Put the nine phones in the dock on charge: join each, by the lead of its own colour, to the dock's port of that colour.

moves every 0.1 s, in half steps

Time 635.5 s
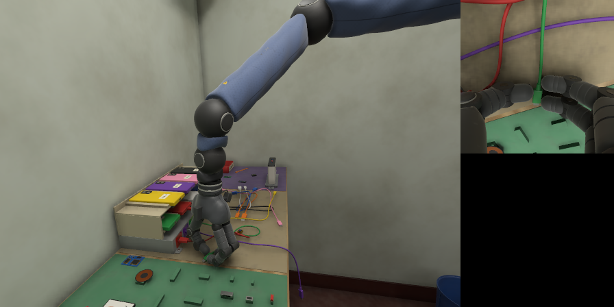C513 R482598379493600496579504438008t500484658i515514659m485515660e562447431

Rt500499500i500496501m500500499
Ri500496501m500501500
Ri500495501
hold
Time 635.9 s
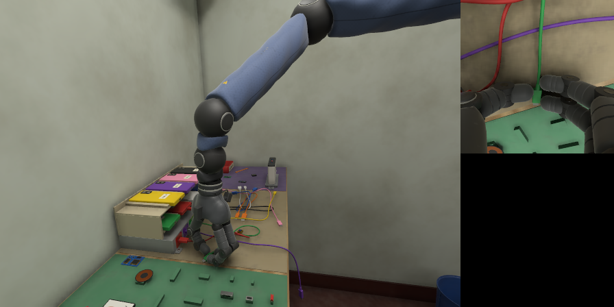C513 R482598379493600496579503438008t500483659i515512660m485515660e562447431

Ri500495500
Ri500495500
Rt500503499i500498499m500497499
Rt500511494i500493496m500491495
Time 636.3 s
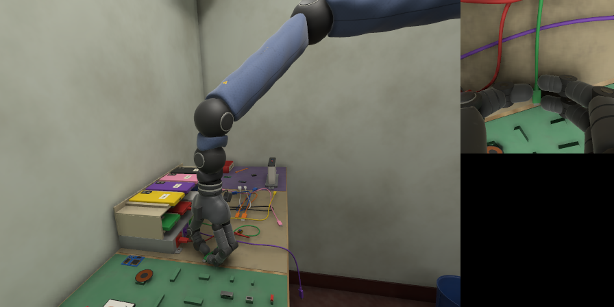C513 R482598379493600496579503438007t500483659i515510660m485515660e562447431

Rt500517489i500487492m500486492
R500498500t500518489i500485492m500485492
R500486500t500514491i500486492m500486493
R500470500t500514492
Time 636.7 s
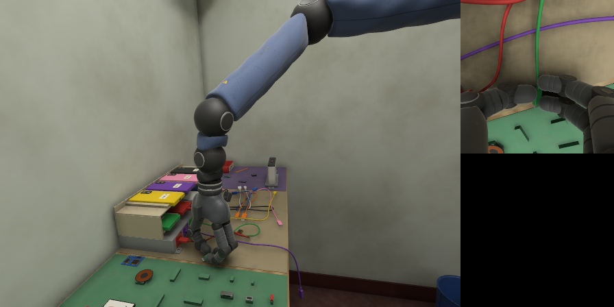C513 R482597379493600496579504438000t500488656i515509659m485513659e562447431

R501460498t500516491i500485492m500485492
R501460498497500501500i500485491
R502474496
Rt500516489i500484490m500483490
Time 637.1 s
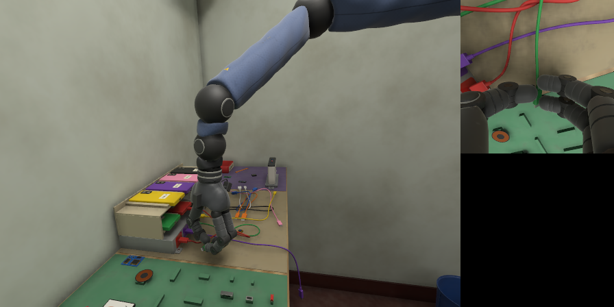C513 R482590379492600495579503438000t500489657i515509660m485513661e564442434

hold
hold
R501512498504502502500t500515490i500484491m500484491
R502524496506504502500t500513492i500487492m500486492
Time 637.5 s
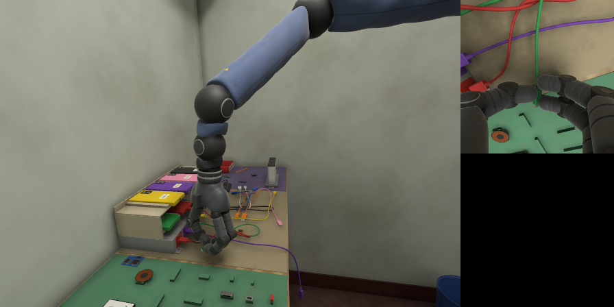C513 R482591379492600496578504438000t500489657i515509660m485513661e563443433

R502530496507504503500t500511493i500488493m500488493
R502526496507504505500t500511494i500489494m500489494
R502516496t500506496i500494496m500493495
Rt500498499i500503498m500500497
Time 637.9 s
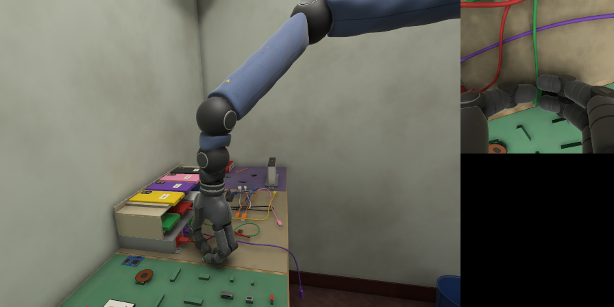C513 R482597379489599500576508436000t500488657i515509660m485513661e562447431

Rt500492502i500510500m500506499
R501498498t500491502i500510500m500507500
Ri500508501
Rt500497500m500502500
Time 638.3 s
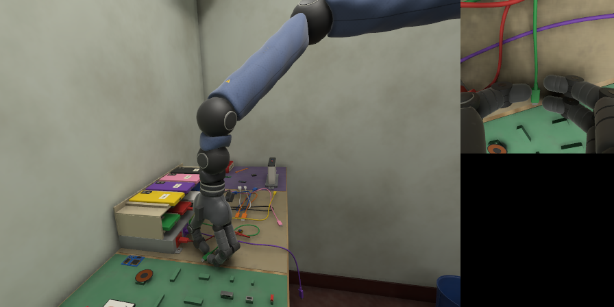C513 R482597379489599500576508436016t500480659i515518660m485519660e562447431

Ri500501500
hold
hold
R500498496
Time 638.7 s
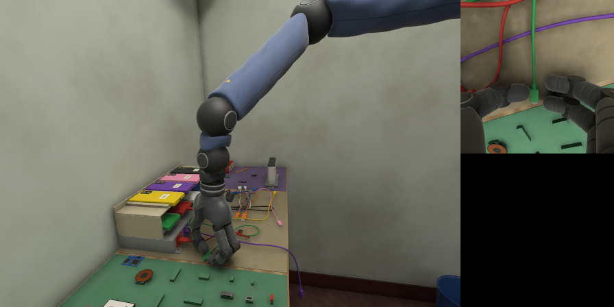C513 R482597379489599500576508436018t500479658i515519660m485519660e562447431

R500500496
R500504496
Re496504494
hold
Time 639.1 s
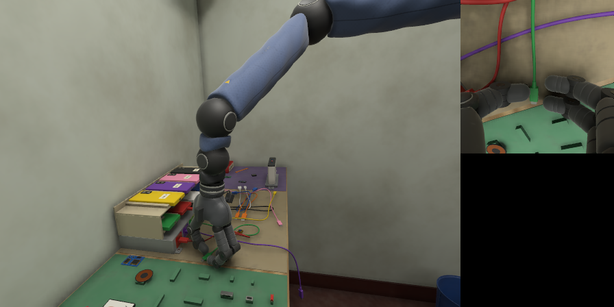C513 R482598379489599500577508436017t500479658i515519659m485519660e562447430

hold
hold
R500492500
R500486500i500501502
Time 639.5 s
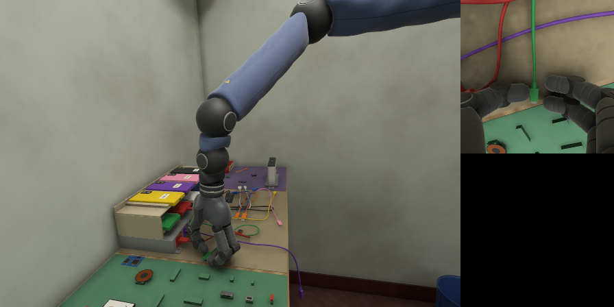C513 R481597379489599500577508436017t500479658i515519660m485519660e562447430

R499488502500498500500i500500501
R498494504500496500500
R499498502
R500502500i500500499
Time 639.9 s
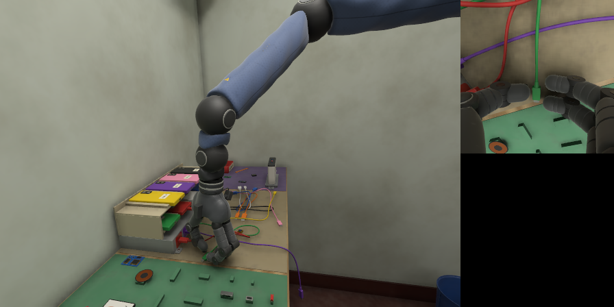C513 R481596379489599500578508437018t500479658i515519661m485519660e562446431

R501506498
R501508498
hold
Ri500500501
hold
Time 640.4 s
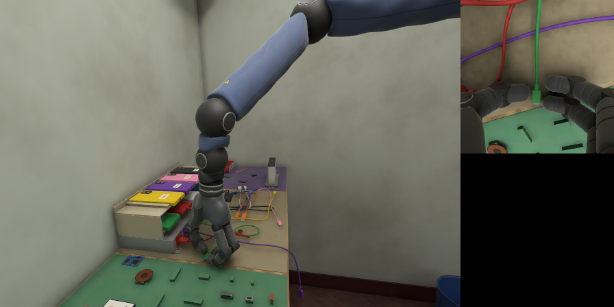C513 R481598379489599500578508437017t500479658i515519659m485519660e562447430

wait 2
Rt500504500i500497501m500496500
Rt500505500i500496501m500495500
hold
Rt500504500i500495500m500495500
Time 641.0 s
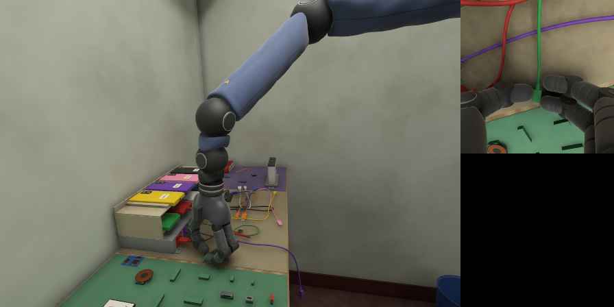C513 R481598379490599500578508437009t500484658i515516660m485515660e562447430

Rt500503500i500495500m500495500
Rt500503500i500495500m500499500
Rt500498500i500496501m500501500
Ri500495501
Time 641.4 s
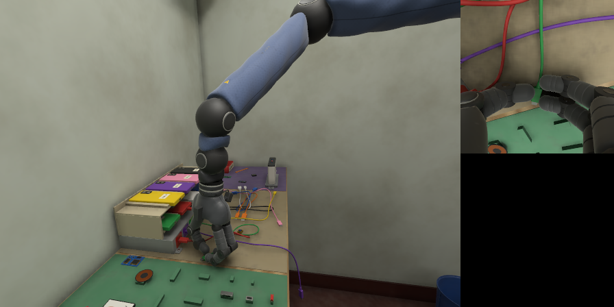C513 R481598379489599500578508437005t500484659i515511660m485513660e562447430

Ri500495500
Ri500495500
Ri500495500
Rt500504498i500498499m500497499
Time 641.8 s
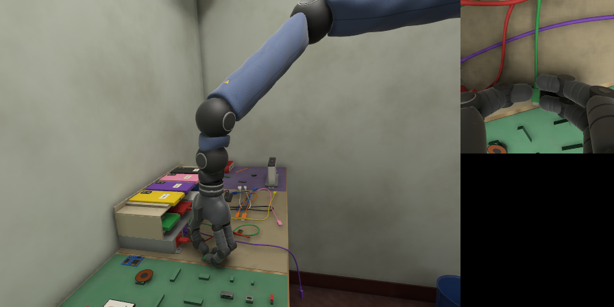C513 R481598379489599500578508437005t500483659i515507660m485514660e562447430

Rt500512494i500493495m500491495
Rt500518489i500488491m500486492
R503496497t500519488i500485490m500484491
R503484497t500519488
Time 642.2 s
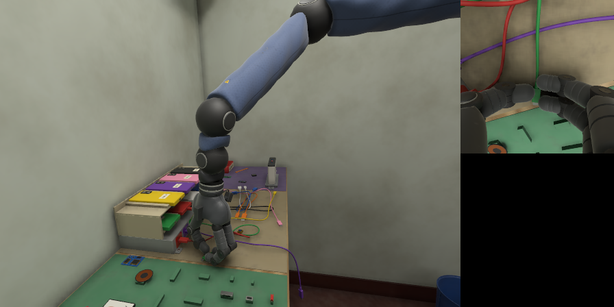C513 R481597379489599500578508437003t500485658i515508661m485513660e562447431

R501468498499500502500i500484490
R501460498t500519488
R501460498499500502500i500483489m500483490
R502476496
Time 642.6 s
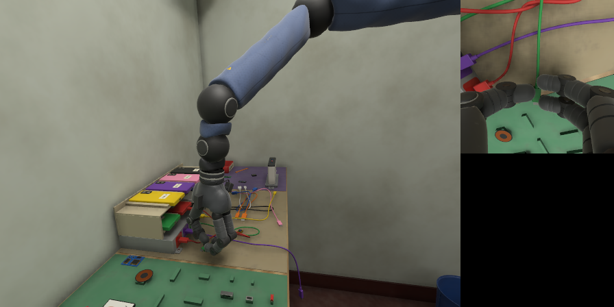C513 R481590380488599499577509437002t500486659i515508661m485513660e564442433

hold
hold
R499498497
hold
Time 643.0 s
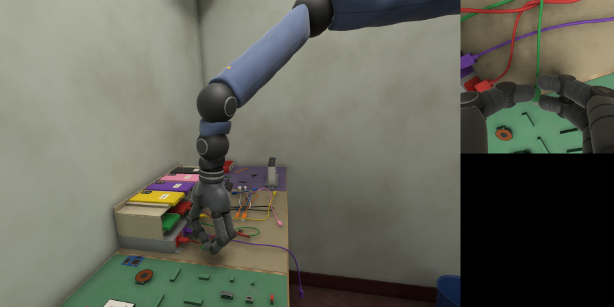C513 R481590380488599499577509437002t500486659i515508661m485513660e564441433

hold
R500488500498514499500e500502500
R497480503496532498500e501506503
R494472504496544498500e505506509
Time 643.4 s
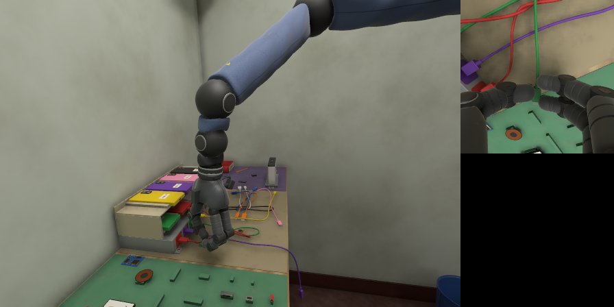C513 R480587380489599499567507426002t500486659i515508661m485513660e564441434

R493470506496552498500
R492470510496554498500
R488474512496554498500
R488480514498552499500
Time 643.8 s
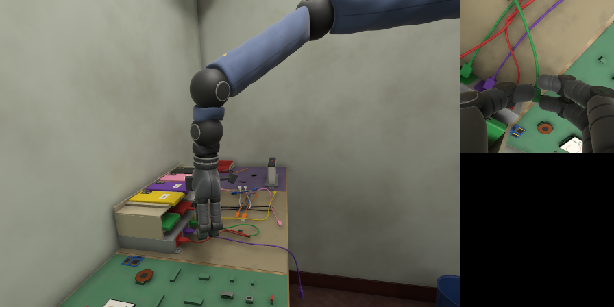C513 R478581383489599500531504405002t500486659i515508661m485513660e566443437

R489486517498548499500
R485492520498544499500e498518499
R482496523498544499500e499518502
R479496524497542501500e499522502
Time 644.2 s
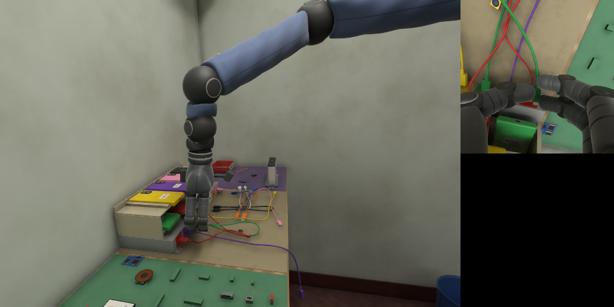C513 R475580389490599502496501400002t500486659i515508661m485513660e566446438

R479502526498538499500e496528498
R473500519500526500500e489518485
R475506509500512500500
R480496502
